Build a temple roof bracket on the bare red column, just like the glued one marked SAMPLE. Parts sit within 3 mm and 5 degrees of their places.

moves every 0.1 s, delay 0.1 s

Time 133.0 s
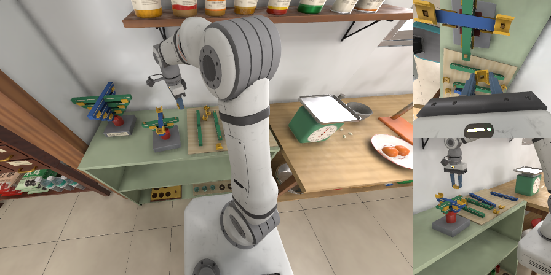C551 R473602381508600504459500591029e514518303

R492497477500511500500
R494500482499507501500
R496502487
R498502494500501500500
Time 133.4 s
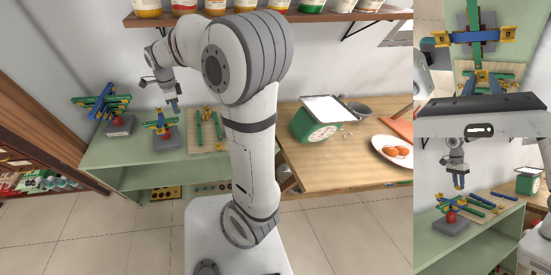C551 R469600371509600502475500597029e515515297

hold
hold
hold
hold
hold
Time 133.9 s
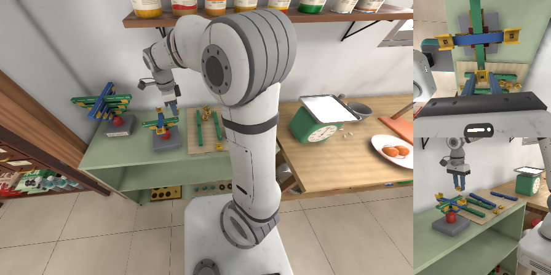C551 R469601370509600502476500597029e515515297

hold
R497504498
R495508497
R496509498
R499508500
R500506500
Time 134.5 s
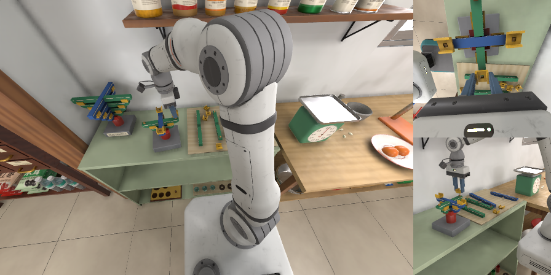C551 R468604369509600502476500597029e514516297

R500505500
R500504500
R500505500
R500505500
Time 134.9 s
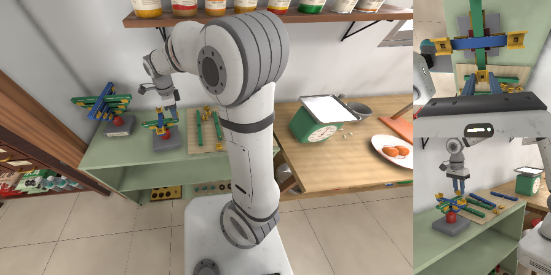C551 R468606369509600502476500597029e514516298

R500505500
R500503500
hold
hold
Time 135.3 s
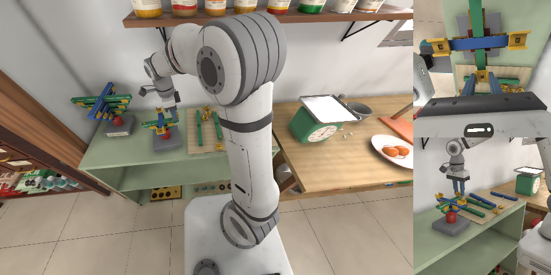C551 R467608369509600502476500597029e513516298

R500500499500500500510
hold
R500500500
hold
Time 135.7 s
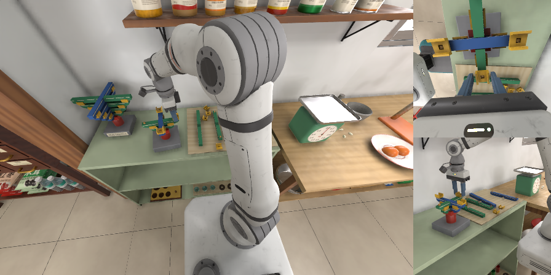C551 R467608369509600502476500597039e513516298

hold
hold
R500492500
R501484499
R508480497
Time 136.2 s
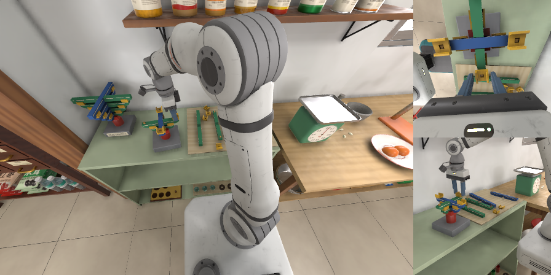C551 R467606369509600502476500597039e514516298

R517484494500501501503
R530492490500503502500
R541501485499504502500
R548509483499503502500
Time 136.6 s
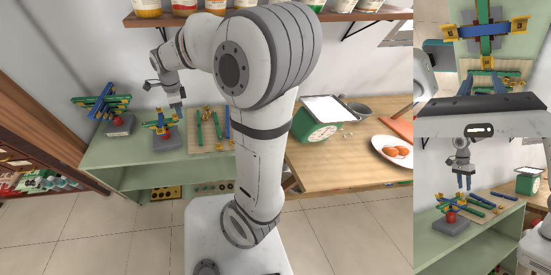C551 R476601366507600502478499598042e519513293

R550514483499503503500
R549519483499504503500
R548523483500504502500
R546528484500503501500
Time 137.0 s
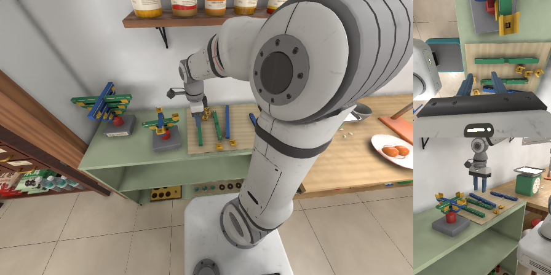C551 R496608359503600501483500599042e529510283

R543531485500503501500
R539534487499502501500
R534536489500502501500
R525535492
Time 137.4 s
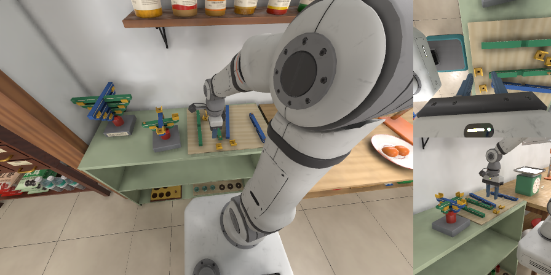C551 R514621353500600500487500599042e533509279

R516531494
R508524497
R503516499
R501508500
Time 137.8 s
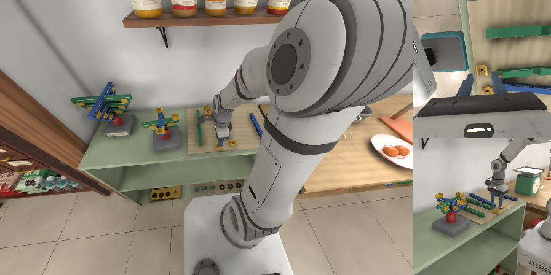C551 R520633350500600500488500599042e533510284

R500503499
hold
hold
hold
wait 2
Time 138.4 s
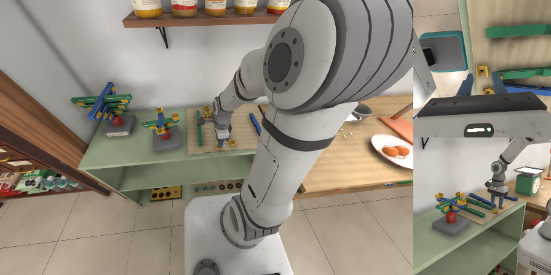C551 R520635350500600500488500599042e532510286

R500506500
R501512500500499500500
R501516500
R501516500
R500513500
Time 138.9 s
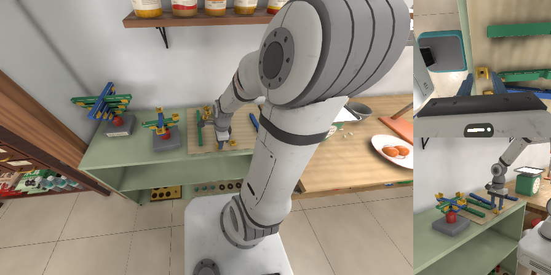C551 R520639350500600500487500599042e532511289

R500509500
hold
hold
hold
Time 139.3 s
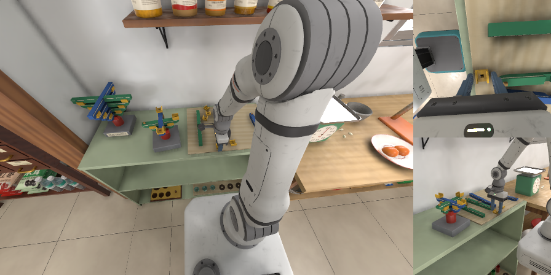C551 R520643350500600500487500599042e531512293

R500500500499500500460
R500500500499500500460
R500500500500500500461
hold
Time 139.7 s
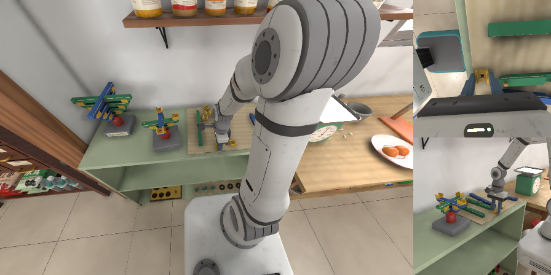C551 R520643350500600500487500599030e531512293

hold
hold
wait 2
R500491500
R499480500
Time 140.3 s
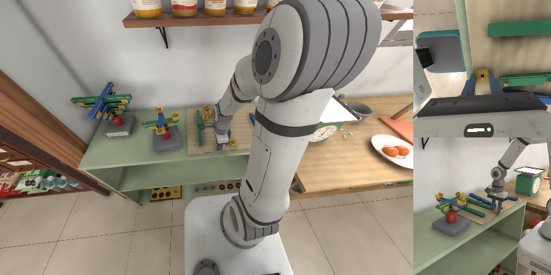C551 R520643350500600500487500599029e531512293

R495466500
R489456502500499500500
R478452503
R468454504500499500500
